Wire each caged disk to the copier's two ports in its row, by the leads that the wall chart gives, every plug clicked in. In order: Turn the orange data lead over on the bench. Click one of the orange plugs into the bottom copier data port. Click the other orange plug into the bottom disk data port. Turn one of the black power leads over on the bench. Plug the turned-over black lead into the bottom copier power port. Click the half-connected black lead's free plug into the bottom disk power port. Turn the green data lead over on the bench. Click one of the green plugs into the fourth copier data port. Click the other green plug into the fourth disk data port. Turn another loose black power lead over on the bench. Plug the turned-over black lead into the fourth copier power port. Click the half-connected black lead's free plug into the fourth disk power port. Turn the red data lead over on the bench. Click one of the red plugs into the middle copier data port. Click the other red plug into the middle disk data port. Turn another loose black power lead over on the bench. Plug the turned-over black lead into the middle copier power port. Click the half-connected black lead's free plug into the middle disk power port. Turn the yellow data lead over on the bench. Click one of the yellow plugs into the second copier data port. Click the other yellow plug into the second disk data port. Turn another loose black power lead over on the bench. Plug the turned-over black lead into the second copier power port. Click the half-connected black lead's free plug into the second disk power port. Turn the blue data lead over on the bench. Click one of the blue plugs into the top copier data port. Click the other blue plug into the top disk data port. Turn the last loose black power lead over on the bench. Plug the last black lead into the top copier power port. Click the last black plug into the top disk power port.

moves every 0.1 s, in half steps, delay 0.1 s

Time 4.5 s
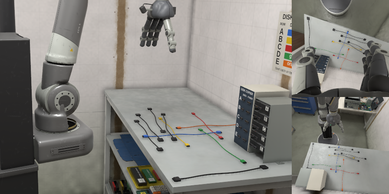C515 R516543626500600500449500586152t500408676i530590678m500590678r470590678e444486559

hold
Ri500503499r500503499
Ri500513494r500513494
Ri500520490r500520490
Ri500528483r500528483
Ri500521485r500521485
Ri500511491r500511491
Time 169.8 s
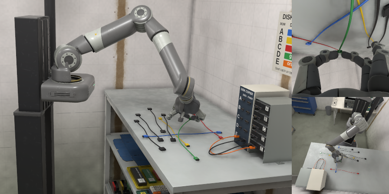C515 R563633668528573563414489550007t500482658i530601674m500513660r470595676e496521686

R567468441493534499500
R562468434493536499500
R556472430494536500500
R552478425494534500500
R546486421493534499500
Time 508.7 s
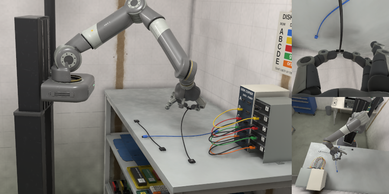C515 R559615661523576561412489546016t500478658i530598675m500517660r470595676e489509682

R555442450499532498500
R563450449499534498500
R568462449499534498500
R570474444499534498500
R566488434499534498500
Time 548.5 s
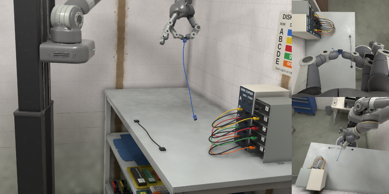C515 R545537658511589455403500477008t500483658i530594676m500514660r470595676e454475741

R503492501
hold
hold
hold
hold
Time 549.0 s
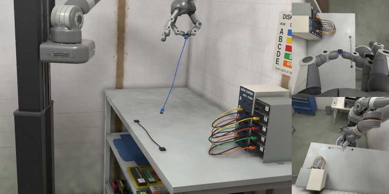C515 R545536658510589455403500478008t500483658i530594676m500514660r470595676e454475741

hold
R500498500e499506498
Re499510496
Re498512494
Re498512494
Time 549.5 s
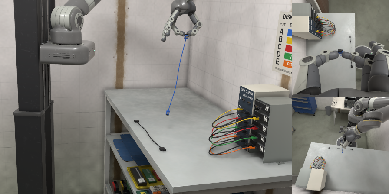C515 R545535658510589455403500478008t500483658i530594676m500514660r470595676e453477741

Re497514493
Re497518493
Re496522491
Re496522491
Re498522490
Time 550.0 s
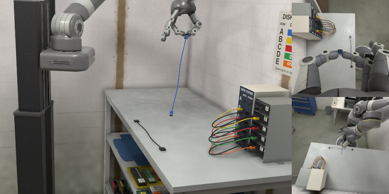C515 R545536659511589455403500478008t500483658i530594676m500514660r470595676e453481739

Re498522490
Re498524490
Re497524488
Re499524487
Re499526487
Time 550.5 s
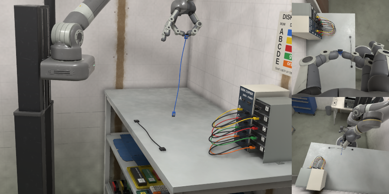C515 R545535659511589455403500478008t500483658i530594676m500514660r470595676e452489735

Re499526487
Re499526487
Re499526487
Re501526487
Re501526487
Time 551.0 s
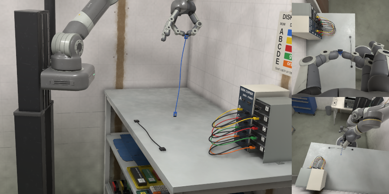C515 R545535659511589455403500478008t500483658i530594676m500514660r470595676e451495733

Re500526485
Re501522487
Re501516491
R502502499e501512493
Re500510496
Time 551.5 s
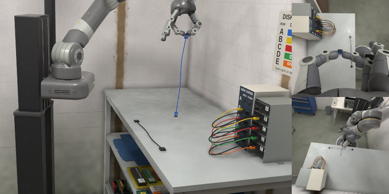C515 R545535658511589455402500478008t500483658i530594676m500514660r470595676e452501729

R500502500
hold
hold
hold
hold
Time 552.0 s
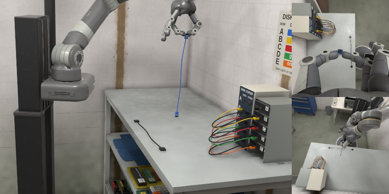C515 R545535658510589455403500478008t500483658i530594676m500514660r470595676e452502729

hold
hold
hold
hold
hold
R500500496
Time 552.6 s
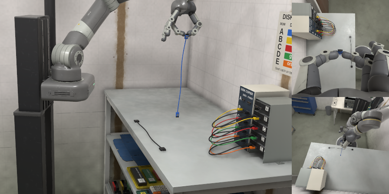C515 R546535658510589455403500478008t500483658i530594676m500514660r470595676e452502729

R500500489
R500502478
R501506470
R501508461
R503508454
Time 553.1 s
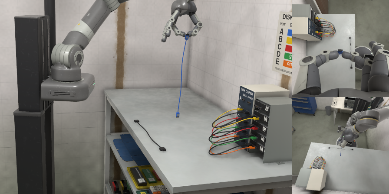C515 R546536653510589455403500478008t500483658i530594676m500514660r470595676e454501726

R504508440
R503512428
R504514414
R506516407
R504518399
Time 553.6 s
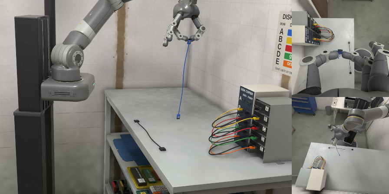C515 R547539636510589455403500478008t500483658i530594676m500514660r470595676e459500720

R505518395
R506518392
R506518392
R506516396
R503516402
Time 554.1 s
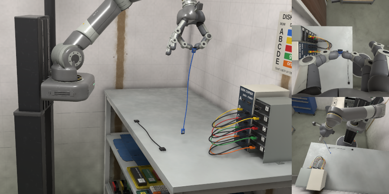C515 R549545604510589455402499478008t500483658i530594676m500514660r470595676e473498702

R503514412
R505512421
R503510434
R504508447
R503508460
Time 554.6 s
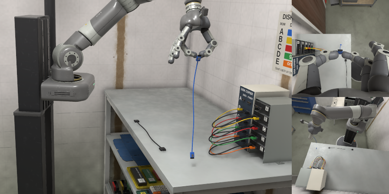C515 R549548584510589455402500478008t500483658i530594676m500514660r470595676e479499690

R501506470
R500504483
hold
hold
hold
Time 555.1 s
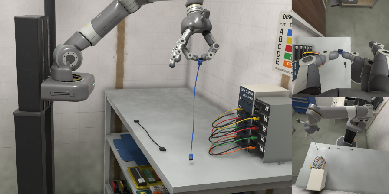C515 R550550577510589455403500478008t500483658i530594676m500514660r470595676e482500685

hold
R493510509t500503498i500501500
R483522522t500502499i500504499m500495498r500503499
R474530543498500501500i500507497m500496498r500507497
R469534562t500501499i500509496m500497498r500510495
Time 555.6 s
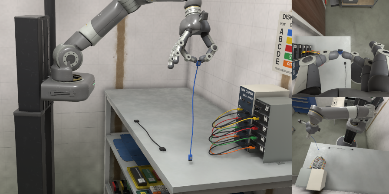C515 R547553580511588455403500478008t500483658i530597675m500514660r470596676e479499691

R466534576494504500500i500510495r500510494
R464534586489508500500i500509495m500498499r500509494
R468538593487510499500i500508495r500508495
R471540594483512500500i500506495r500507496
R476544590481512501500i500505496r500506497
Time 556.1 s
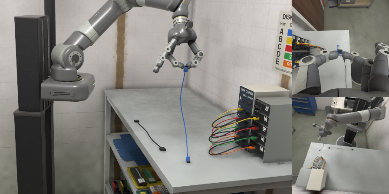C515 R539562600510585448402500482008t500482658i530609669m500513660r470609668e470503713

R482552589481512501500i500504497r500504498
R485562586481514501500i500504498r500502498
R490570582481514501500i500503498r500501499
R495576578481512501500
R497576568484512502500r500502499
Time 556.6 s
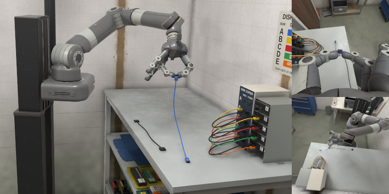C515 R534579626503572431400499495008t500482658i530616664m500513660r470616664e461534745

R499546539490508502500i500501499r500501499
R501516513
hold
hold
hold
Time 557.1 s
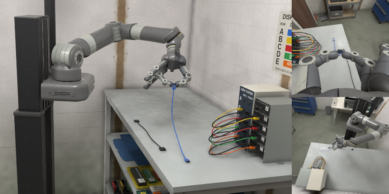C515 R533587633499567426400498499008t500483658i530617663m500513660r470617663e460543749

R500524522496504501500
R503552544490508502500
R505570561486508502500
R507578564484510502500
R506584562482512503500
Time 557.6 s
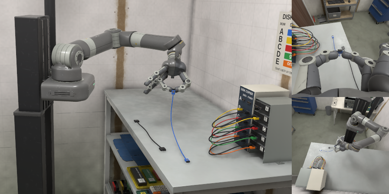C515 R534599643494561421400497505008t500483658i530617663m500513660r470617663e456561755

R509586561484510504500
R509586559484510504500
R510586556484512504500
R513584553484512504500
R514578550486510503500
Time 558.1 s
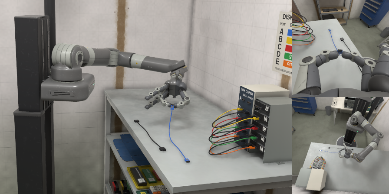C515 R536622660483547413401496517008t500483658i530617663m500513660r470617663e455585753

R511570548489508504500e521534483
R511560543491508504500e524516484
R511550539494506502500e524504486
R509542533e520494490
R505530524e513492495
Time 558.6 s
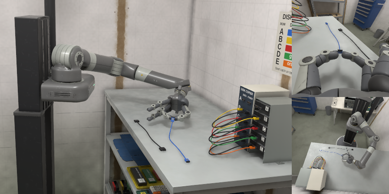C515 R539639672476537410403495524008t500483658i530617663m500513660r470617663e461590749

R502518516500500500500t500501500m500499500r500501500
R502510510t500501500
Rt500499500m500501500r500499500
Rt500498500m500502500
Rr500500499
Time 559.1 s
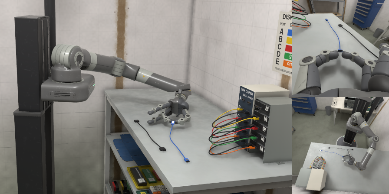C515 R539643675476537410403495524008t500482658i530617663m500514660r470617664e462591749

Rt500499500i500503497m500502500r500504497
Ri500505496r500506496
R503498512i500506495r500506496
R507496523r500504497
R510486530i500503498
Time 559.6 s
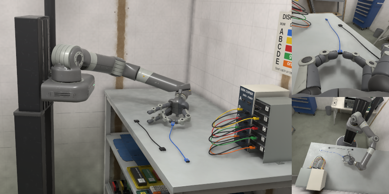C515 R540643677476537410403495524012t500481658i530622659m500516660r470623658e462590749

R508474531t500498500m500503500r500501499
R506462526
R505460517
R503476507
Rr500502498
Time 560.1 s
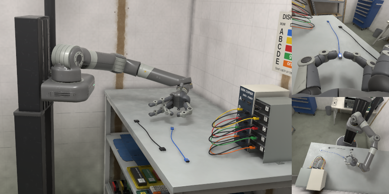C515 R542635684476537410403495524016t500479658i530625657m500519660r470623658e463585750

hold
hold
R499500498506500500500
R499500496516500498500
R498500494528500495500
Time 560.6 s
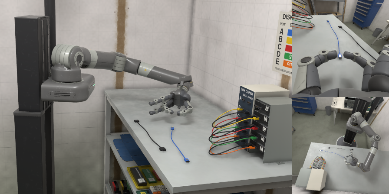C515 R542635684476542413403494524017t500479658i530624657m500519660r470623659e463582750

R497502493539502495500
R496502491547502494500
R496502489551500492500
R496500489553500492500
R497502486553502492500
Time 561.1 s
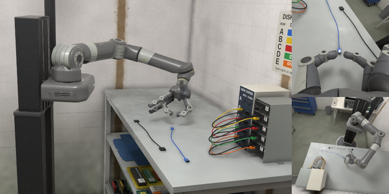C515 R541636682479577439403490521017t500479658i530624657m500519660r470623659e463562751

R497504486553502492500
R497504486553500492500
R496504484555500493500
R496504484555502493500
R496506484553502492500
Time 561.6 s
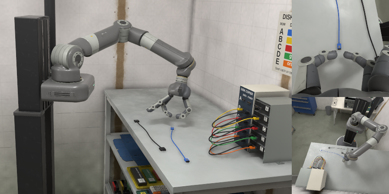C515 R540639679484598485402487516017t500479658i530624657m500519660r470623659e472537738

R495506487553502492500
R495506487553502494500
R498508484553502494500
R496510484553502492500
R494508485553502492500
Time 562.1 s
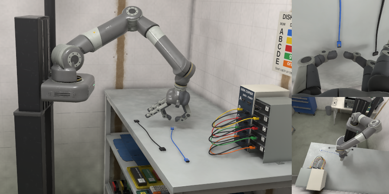C515 R539641676491595530402487512017t500479658i530624657m500519660r470623659e484523717

R497508486551502492500
R497508488545500495500
R497506493533500497500
R498504494521502498500
R499504496510500498500
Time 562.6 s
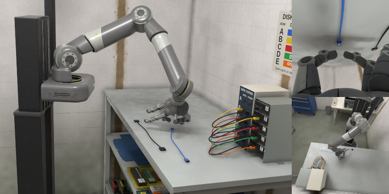C515 R539642674496577564401489508017t500479658i530624657m500519660r470623659e496522689

hold
hold
hold
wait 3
R498508501503500501500
R501518502505500502500
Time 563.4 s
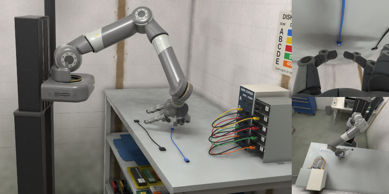C515 R538643674496575566401489507017t500479658i530624657m500519660r470623659e497523685

R500528500e517528493
R500532500504500500500e516530496
R500526500
R500516500
hold
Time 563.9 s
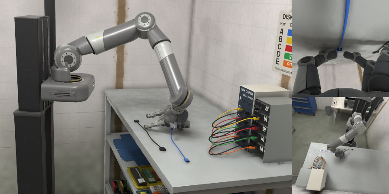C515 R539650674496573569401488506017t500479658i530624657m500519660r470623659e501530684

hold
R500500500t500504500m500496500r500502498
Rt500505500m500495500
Rt500505500m500495500
Rt500504500m500495500
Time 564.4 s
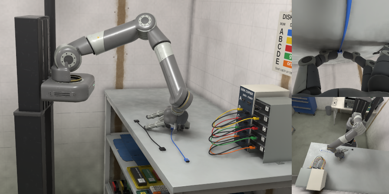C515 R538650675496573569401488507010t500482658i530625657m500515660r470622659e501530684

Rt500501500m500498500
Rt500502498i500499501m500494497r500501499
Rt500506496i500495504m500488493r500498502
Rt500509495i500491507m500484491r500494505
Rt500509495i500492507r500492506
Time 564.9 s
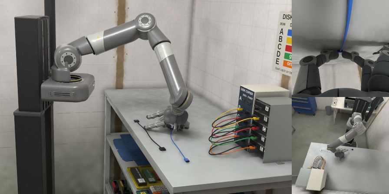C515 R538650674496573569401488507007t500483658i530622660m500514661r470620661e501530684

Ri500492506r500492506
Ri500492506r500494504
Rr500498501
Ri500492506
hold
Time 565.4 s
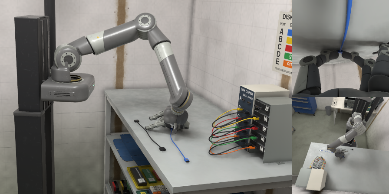C515 R538650674495573568401487507007t500483659i530617664m500514661r470606672e501530684

R502494499
R504484499
R509468496501504497500i500492505r500504497
R517452493499508498500
R528438489499514498500i500495503
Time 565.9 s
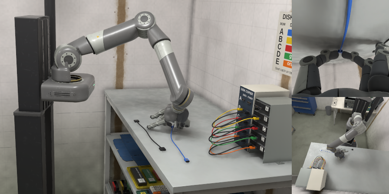C515 R540645674497573569401488509007t500483659i530608670m500514661r470602674e499525684

R538432487499520498500i500494503
R546430481499526496500
R553430476499532496500i500495502
R554432469499534496500i500495502
R556434462499534496500i500495502
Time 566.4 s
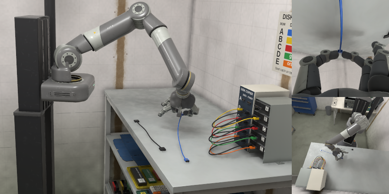C515 R552626668515574566406490532007t500483659i530600674m500514661r470601674e493515686

R554434457499534496500
R548436453499534496500e488486513
R545436447497534497500
R544438443497536497500
R543440440497536497500
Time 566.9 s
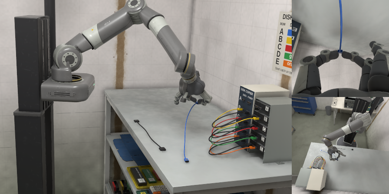C515 R567608655537575555421494561007t500483659i530596676m500514661r470601674e489511688

R540444439497534497500
R544450437497534497500
R548456437497536497500
R551470439497536497500
R553484444495534498500
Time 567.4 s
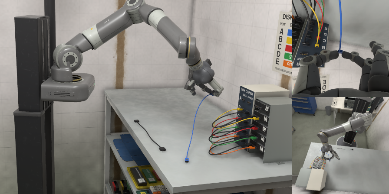C515 R580593637554575538446496584007t500483659i530596676m500514661r470601674e490513689

R555502454495532498500
R554512468497530497500e523550521
R550518484497524499500
R546520496496516500500
R538518502
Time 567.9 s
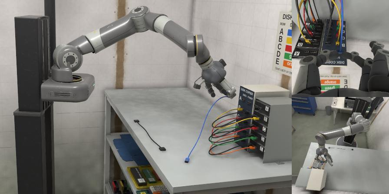C515 R595595627562576521470499595007t500483659i530596676m500514661r470601674e496525693

R528516506499504498500
R519510505
R512506504
hold
R502502499
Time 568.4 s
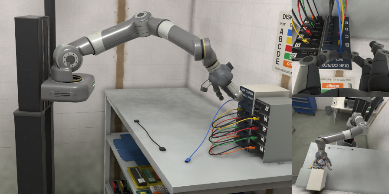C515 R601598628563576518472500596007t500483659i530596676m500514661r470601674e498528693

hold
hold
hold
hold
R503498501
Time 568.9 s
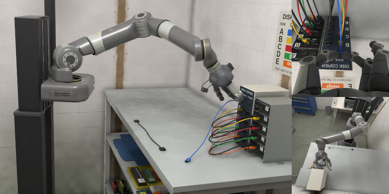C515 R601598628563575518472500596007t500483659i530596676m500514661r470601674e498528693

R504498500
R506500500501498497500
R504500500
R504498500
R503498501502500499500
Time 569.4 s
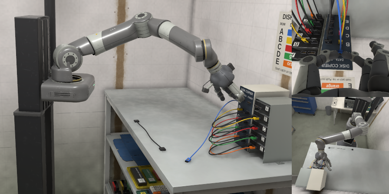C515 R602598628564575519472500596007t500483659i530596676m500514661r470601674e498529692

hold
hold
hold
hold
hold
